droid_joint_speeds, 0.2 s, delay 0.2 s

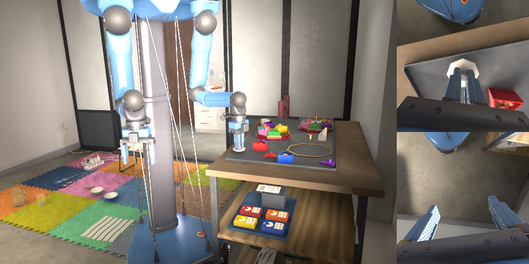R joints 11 -9 119 0 -108 26, 405 -273 918, 0 0 -100, 60 80 0, 94. L joints 6 -20 117 0 -95 6, 345 240 857, 0 0 -100, -21 98 0, 13. Torso joints 775. Base. Camera 1386 -583 1268, -84 49 -25, 51 86 -5

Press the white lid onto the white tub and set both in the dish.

[-0.01, 0.00, 0.00, 0.00, 0.00, 0.00, 0.00, 0.43, 0.10, 0.25, 0.01, -0.34, -0.49, 1.00, 0.000, 0.000, 0.000, 0.00]
